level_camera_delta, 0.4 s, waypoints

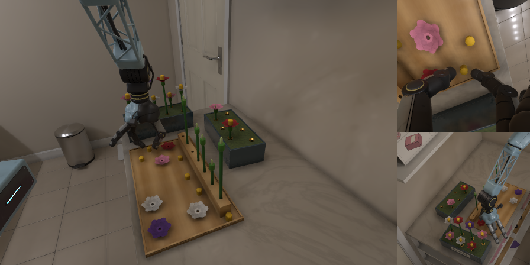R -212 436 667, -3 100 0, -99 -3 13, 28, tips 0 -27 176, 30 125 157, 0 24 178, -30 125 157. Camera 479, -3 51 86, 100 5 0

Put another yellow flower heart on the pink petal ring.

R500511500500500500487t500507500i500500500m500494500r500500499
